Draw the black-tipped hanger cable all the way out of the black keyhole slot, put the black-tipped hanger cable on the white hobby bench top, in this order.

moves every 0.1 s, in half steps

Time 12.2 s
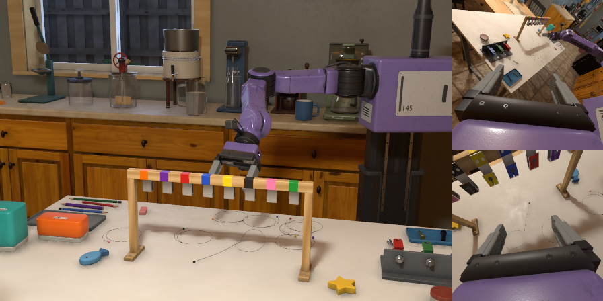C513 R505606587466565432411500545094e532551706 L689556605413543475460468586094e780512687

hold
hold
hold
hold
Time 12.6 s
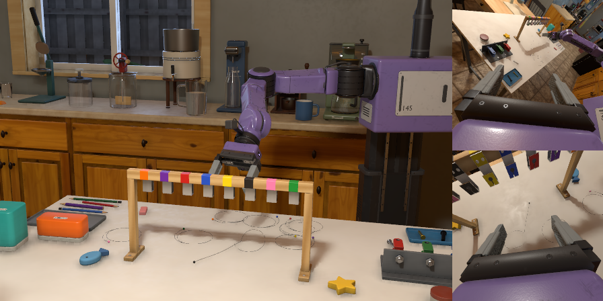C513 R505606587466565432411500545094e532551706 L689556605413543475460468586094e780512687

hold
hold
hold
hold
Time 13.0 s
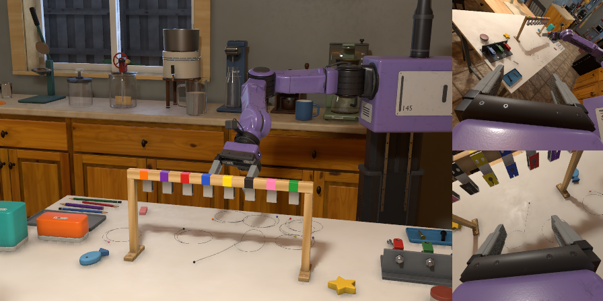C513 R505606587466565432411500545094e532551706 L689556605413543475460468586094e780512687

done
